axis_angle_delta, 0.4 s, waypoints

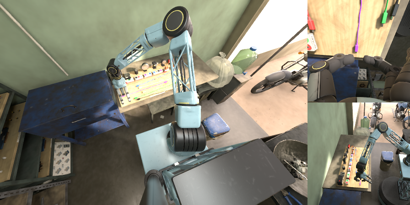R 633 266 92, -2 6 -100, -99 -11 1, 21, tips 0 -23 158, 30 124 157, 0 21 160, -30 124 157. Camera 4 181 848, 49 -17 -86, -33 -94 0

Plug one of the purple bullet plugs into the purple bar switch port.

position: 0.5 0.3 -5.4; rotation: 0.99 0.09 -0.11 22.0; gripper: 2.1; thumb: 0.0 0.0 0.0; index: 0.0 0.0 0.0; middle: 0.0 -0.1 0.0; ring: 0.0 -0.1 0.1
